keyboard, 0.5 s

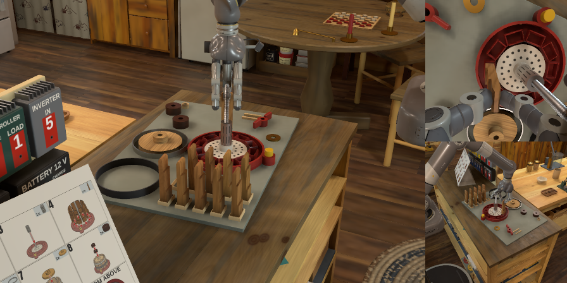R 45 627 1501, 1 100 -9, -4 -8 -100, 4, tips 0 -15 175, 30 94 176, 0 12 177, -30 95 176. Base. Camera 806, 0 46 89, 100 -1 0

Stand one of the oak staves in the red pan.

> a1 f9 q1 x4
